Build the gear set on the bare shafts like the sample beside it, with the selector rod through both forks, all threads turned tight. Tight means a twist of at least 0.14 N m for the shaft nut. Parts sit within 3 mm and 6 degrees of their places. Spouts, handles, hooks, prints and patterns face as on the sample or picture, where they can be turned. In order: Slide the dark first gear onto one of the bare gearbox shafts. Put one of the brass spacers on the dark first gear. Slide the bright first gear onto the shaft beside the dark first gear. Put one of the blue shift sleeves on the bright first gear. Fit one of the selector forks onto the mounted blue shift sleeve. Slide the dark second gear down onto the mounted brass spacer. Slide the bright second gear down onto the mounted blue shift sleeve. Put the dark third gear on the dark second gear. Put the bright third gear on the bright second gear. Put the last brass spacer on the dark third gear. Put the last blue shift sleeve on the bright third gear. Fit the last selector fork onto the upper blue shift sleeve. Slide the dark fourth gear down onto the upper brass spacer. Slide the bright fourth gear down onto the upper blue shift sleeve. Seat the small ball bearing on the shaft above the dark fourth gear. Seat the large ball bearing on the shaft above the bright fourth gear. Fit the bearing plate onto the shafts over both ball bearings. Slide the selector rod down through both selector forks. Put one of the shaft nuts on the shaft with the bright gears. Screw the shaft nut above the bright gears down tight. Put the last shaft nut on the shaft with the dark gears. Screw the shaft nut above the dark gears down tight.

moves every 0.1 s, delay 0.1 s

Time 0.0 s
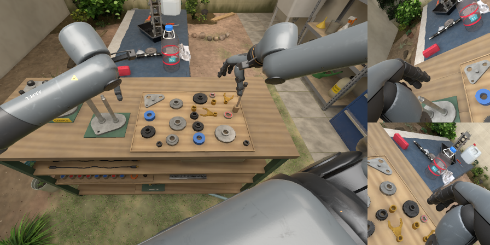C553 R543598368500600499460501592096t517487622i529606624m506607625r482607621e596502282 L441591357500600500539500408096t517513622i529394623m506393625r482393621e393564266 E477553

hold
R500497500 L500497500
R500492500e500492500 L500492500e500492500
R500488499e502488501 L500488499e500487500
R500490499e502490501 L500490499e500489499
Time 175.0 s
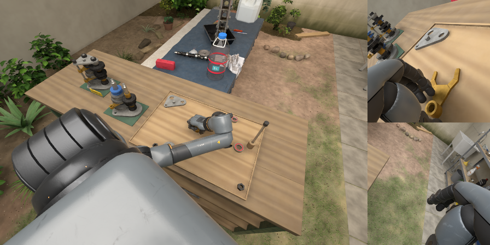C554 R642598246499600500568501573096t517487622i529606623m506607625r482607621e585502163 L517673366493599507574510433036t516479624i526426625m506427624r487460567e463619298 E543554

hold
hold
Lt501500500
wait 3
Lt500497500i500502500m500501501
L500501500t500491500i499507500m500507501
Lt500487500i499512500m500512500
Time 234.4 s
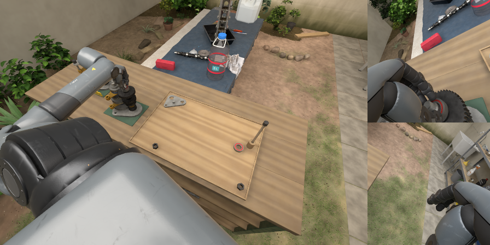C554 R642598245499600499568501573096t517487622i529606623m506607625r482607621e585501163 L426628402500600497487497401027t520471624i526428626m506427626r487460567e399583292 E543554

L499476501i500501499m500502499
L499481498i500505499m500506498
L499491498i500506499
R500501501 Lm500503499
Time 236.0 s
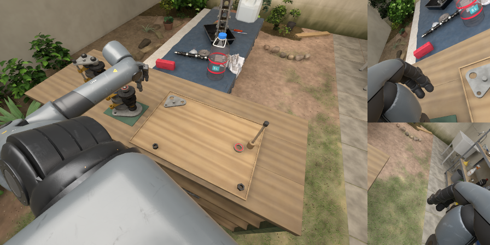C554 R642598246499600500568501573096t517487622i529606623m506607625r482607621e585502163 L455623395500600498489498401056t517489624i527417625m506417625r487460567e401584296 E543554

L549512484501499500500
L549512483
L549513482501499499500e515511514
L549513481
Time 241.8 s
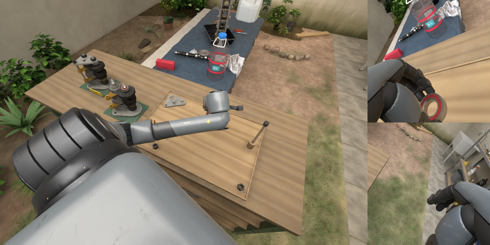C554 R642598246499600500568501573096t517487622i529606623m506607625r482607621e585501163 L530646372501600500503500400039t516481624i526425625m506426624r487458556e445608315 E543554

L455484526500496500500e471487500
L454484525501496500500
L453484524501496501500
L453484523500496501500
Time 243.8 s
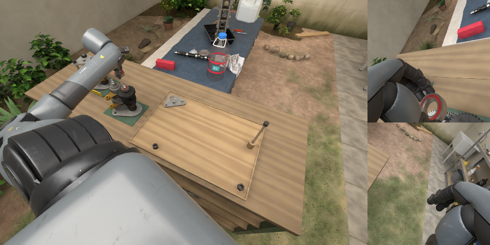C554 R642598246499600500568501573096t517487622i529606623m506607625r482607621e585502163 L417617411500600500530500405039t516481624i526425625m506426624r487458556e402583299 E543554

L482506499t504474493r500499500
L493504499
hold
hold
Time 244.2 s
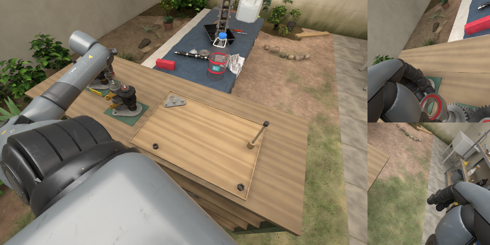C554 R642598246499600500568501573096t517487622i529606623m506607625r482607621e585502163 L410619411500600500530500405039t517481624i526425625m506426624r486457556e402583298 E543554

hold
hold
L500505499
L501511499
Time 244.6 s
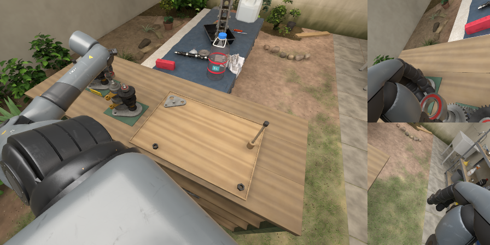C554 R642598246499600500568501573096t517487622i529606623m506607625r482607621e585502163 L410620410500600500530500405039t517481623i526425625m506426624r486457556e402584298 E543554

L501513499
L500512499
L500511500
L500511500
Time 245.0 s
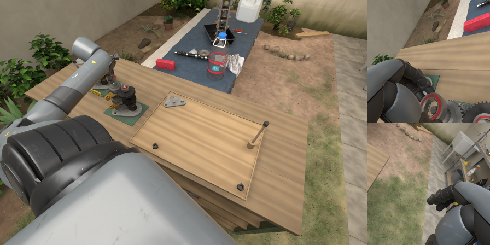C554 R642598246499600500568501573096t517487622i529606623m506607625r482607621e585502163 L410625410500600500530500405039t517481623i526425625m506426624r486457556e403586297 E543554

L500509499
L500506499
L500502500
hold
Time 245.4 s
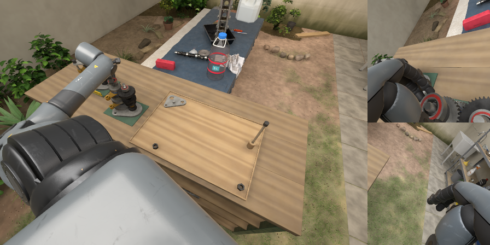C554 R642598246499600500568501573096t517487622i529606623m506607625r482607621e585502163 L410629410500600500530500405039t517481623i526425625m506426624r486457556e403587297 E543554

hold
Lt502480496i499511498m500509497
L500499500t500493499i500504499m500503499
Lt500501500i500499500m500499500
L500499500t500501500i500499500m500499500
L500498500t500501500i500498500m500498500
L500497500t500502500i500498500m500498500
L500497500i500498500m500498500
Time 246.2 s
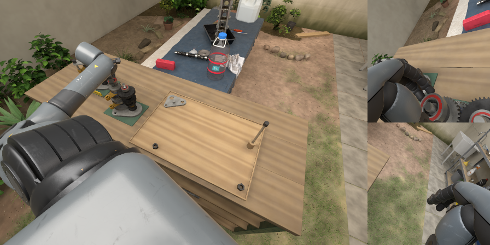C554 R642598246499600500568501573096t517487622i529606623m506607625r482607621e585502163 L410628410500600500530500405044t517484624i526423625m506424625r486457556e403587297 E543554

L499497500i500499500m500499500
L499496500i500501500r500501504
L500495500t500496500i500503500m500503500r500503510
L500495500t500491500i499508500m500508500
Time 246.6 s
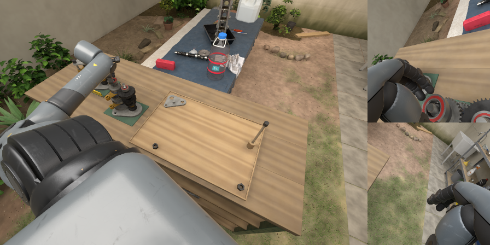C554 R642598246499600500568501573096t517487622i529606623m506607625r482607621e585502163 L410627410500600500530500405046t517485624i526422625m506422625r487458559e403586297 E543554

L500495500t500495500i500502500m500502500r500501506
Lt501479495i499511498m500510497r500499500
L500498500t500498500i500504500m500504500r500500501
Lt500499500i500504500r500500501
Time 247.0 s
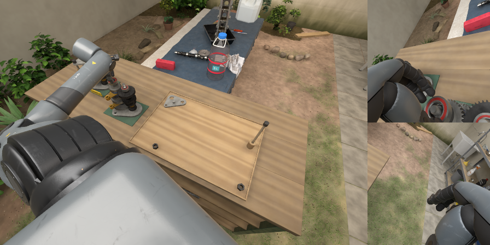C554 R642598246499600500568501573096t517487622i529606623m506607625r482607621e585502163 L410625410500600500530500405031t517475623i526428624m506428624r487460566e403586297 E543554

L500499500t500498500i500502500m500501500r500500501
L500499500t502475492i499513497m500511496r500500498
Lt500498500i500502500m500502500r500500499
L500500500t501489496i499507498m500508498r500500498
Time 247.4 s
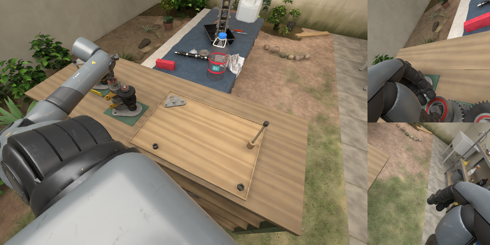C554 R642598246499600500568501573096t517487622i529606623m506607625r482607621e585502163 L410625410500600500530500405014t517466621i525436624m506434623r487460566e403586297 E543554

L500501500t499515505i501493502m500495503r500500501
L500503500t499511503
L500504500m500494502r500500502
hold
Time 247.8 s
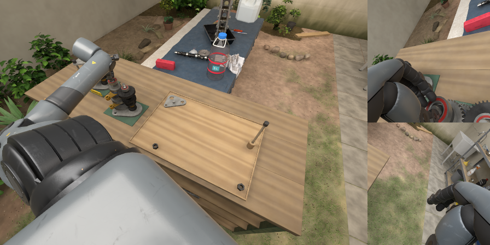C554 R642598246499600500568501573096t517487622i529606623m506607625r482607621e585502163 L410625410500600500530500405017t517469623i525435624m506435624r487460566e403586297 E543554

Lt500503500
hold
Lt500503501
L500502500t500503501
L500506500
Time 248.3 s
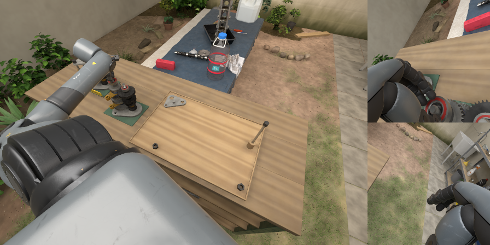C554 R642598246499600500568501573096t517487622i529606623m506607625r482607621e585502163 L410625411500600500530500405024t517473623i525433625m506433625r487460567e403586297 E543554

L500510499
L500514499
L500518499
L500521499
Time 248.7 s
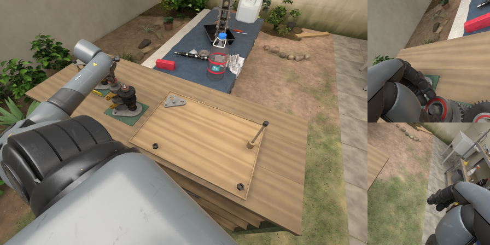C554 R642598246499600500568501573096t517487622i529606623m506607625r482607621e585502164 L410626411500600502530502405024t517474624i525433625m506433624r487460567e403587298 E543554

L499522500
L499525500t501503500
L499525499i500499500m500499502
L499526499
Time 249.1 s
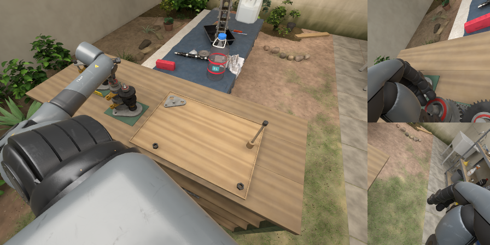C554 R642598246499600500568500573096t517487622i529606623m506607625r482607621e585502165 L410627412499600503530503405024t516474623i525433625m506434623r487460567e403587299 E543554

L499527500
L498526500t501498500i500501500m500499501r500500499
L499525499t502491499i500504500m500502500r500500497
L499525499t502485497i499507499m500504499
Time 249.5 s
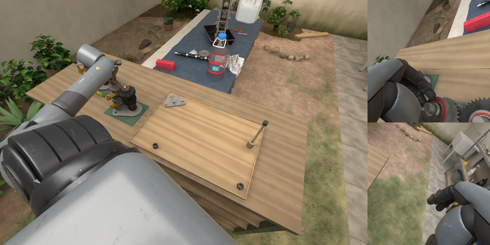C554 R642598246499600500568501573096t517487622i529606623m506607625r482607621e585502165 L410630412499600502530503405023t516474623i525433624m506435624r487460567e404588299 E543554

L498527499r500500497
Lt502491498i500505499r500500497
Lt501499500i500501500m500500501r500500497
Lr500500497
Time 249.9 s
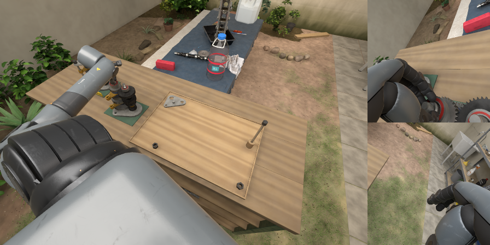C554 R642598246499600500568500573096t517487622i529606623m506607625r482607621e584502165 L410630413499600503530503405013t516467622i525437623m506437623r487460563e404589300 E543554

L497527501t501501501i500499501m500500501
Lt501502501i500498501m500499501r500499498
Lm500498501r500499500
Lt501503501i500497501r500499501
Lr500500502
Lt501504502r500500503
hold
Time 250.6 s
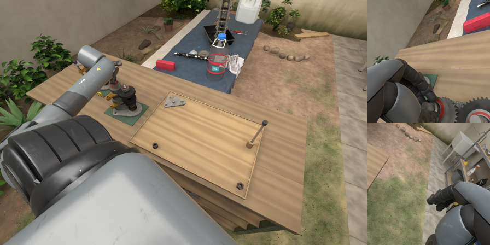C554 R642598246499600500568500573096t517487622i529606623m506607625r482607621e584502165 L410630413499600503530503405014t516468621i525438623m506437623r487459561e404589300 E543554

L496525500t501503501
L495519500496499499500t500501500i500499500m500499500r500500499
L493513500495499499500
L494510500t500502500m500499500
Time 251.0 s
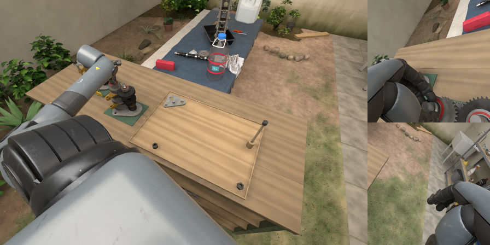C554 R642598246499600500568501573096t517487622i529606623m506607625r482607621e584502164 L410630411501600500530500405014t516469621i525438623m506437622r487459562e403588299 E543554

L495508500i500498501r500500499
R498499502 L494507499
Lm500498501
Li500497501
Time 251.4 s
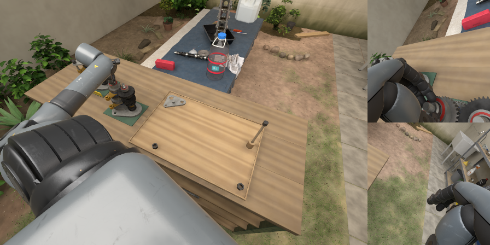C554 R642598246499600500568501573096t517487622i529606623m506607625r482607621e585502164 L409630411501600499530499405016t517470621i525439623m506436622r487459561e404587298 E543554

L496508499t499499500m500498501
L497509499i500496501
L497510499
Li500496501m500498501
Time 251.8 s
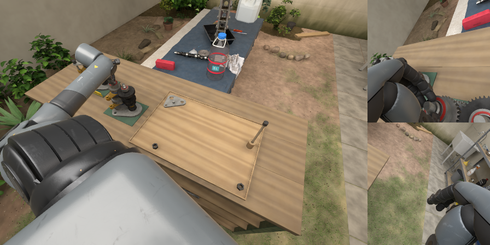C554 R642598246499600500568501573096t517487622i529606623m506607625r482607621e585502164 L409630411501600500530500405017t516470621i525438623m506436622r487459561e403588298 E543554

R499499501 L497511500m500498501
Li500496502
Lm500498501
hold
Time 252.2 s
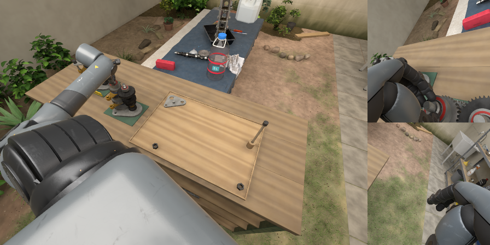C554 R642598246499600500568501573096t517487622i529606623m506607625r482607621e584502164 L409630411501600500530500405017t516470621i525438623m506435623r487459561e404588299 E543554

L497515499i500495502m500498501
L497520499
L496523499
L496526499i501494502
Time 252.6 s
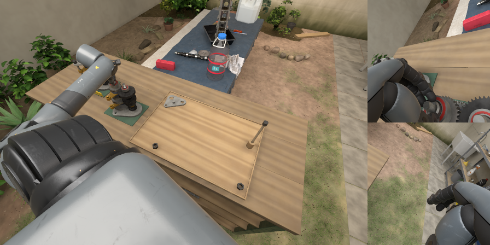C554 R642598246499600500568501573096t517487622i529606623m506607625r482607621e584502165 L409630412500600501530501405017t516470621i525437623m506435623r487459561e404588299 E543554

L496527500
L496528500
hold
hold
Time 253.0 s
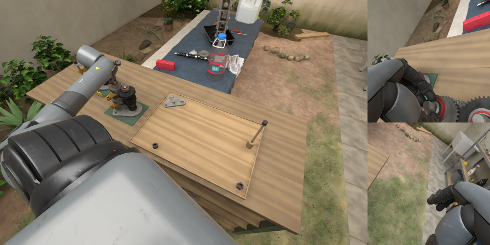C554 R642598246499600500568500573096t517487622i529606623m506607625r482607621e584502166 L409630413500600502530502405017t516469621i525437623m506434623r487459561e404588300 E543554

hold
Li501494502
Lm500500501
Li501493502
Lt500501501
hold
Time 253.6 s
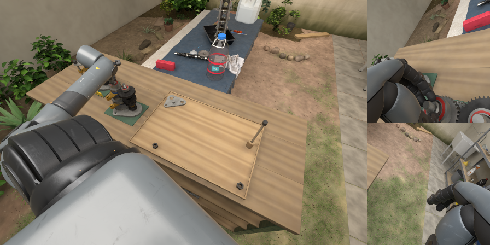C554 R642598246499600500568500573096t517487622i529606623m506607625r482607621e584502166 L409630413500600502530501405017t516469621i525437623m506435623r487459561e404588300 E543554

R497499507 Lt501501501
hold
L496526500t501503501i501490502m500498500
L496519500
L497509501496499501500t500505501i501489502m500497500
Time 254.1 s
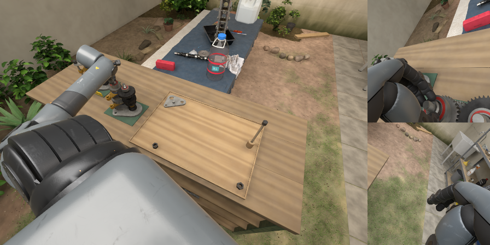C554 R642598246499600500568501573096t517487622i529606623m506607625r482607621e584502165 L409630412501600501530501405017t516469621i525436623m506434623r487459561e404588299 E543554

L497497502496499501500t500512502i502483502m500491501r500501502
L497486502t501514502i502480502r500501504
L498478502t501508502i501485501m500495501r500501504
L500478499t500502501i500501500r500500503
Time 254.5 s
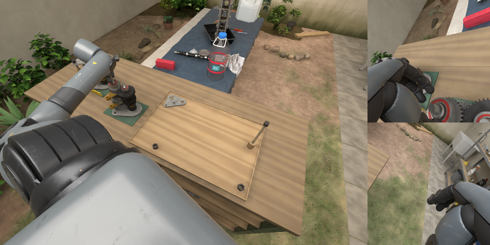C554 R642597245500600499568501573096t517487622i529606623m506607625r482607621e585501162 L409626410500600497531497405042t517481623i527419625m506426624r487460564e404586297 E543554

L501486498i499507500r500500502
Li499508500
hold
L499502502
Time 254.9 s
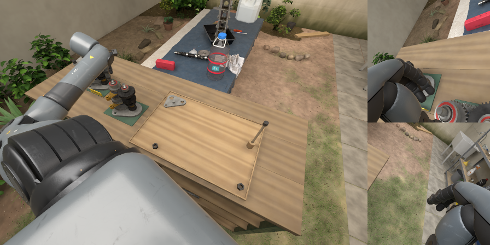C554 R642598246499600500568501573096t517487622i529606623m506607625r482607621e585501164 L409621411500600498531498405040t517481624i526424625m506426624r487460566e403585299 E543554

L501501502t500497500i500503500m500502501
L509497504t501495499i500503499m500502500
L519496509t502478495i499512498m500510498r500500498
L532503514t500499500i500501500m500501500r500500501
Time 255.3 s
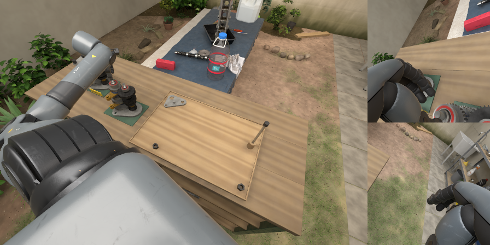C554 R642598246500600500568501573096t517487622i529606623m506607625r482607621e585501163 L412621412500600497531498405033t517477623i526428624m506428624r487460566e404585300 E543554

L541512517t501485496i499509498m500509497r500500499e513502519
L546518515t499509502i500497501m500498501r500500501
L546521512501501500500
L547524508
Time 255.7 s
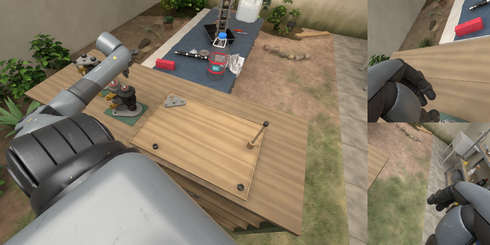C554 R642598245499600499568501573096t517487622i529606623m506607625r482607621e585501163 L430626418500600497531497405020t517469622i525433624m506433623r487460566e409586308 E543554

L547525506
L546526504
L545526502
L546527499
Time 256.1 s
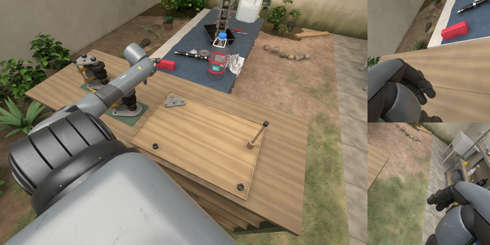C554 R642598245499600500568501573096t517487622i529606623m506607625r482607621e585502163 L450638421500600498530498405030t517476623i526430625m506430624r487460566e419592315 E543554

L545527497501500499500
L544528495
L543528493501501500500
L540529491
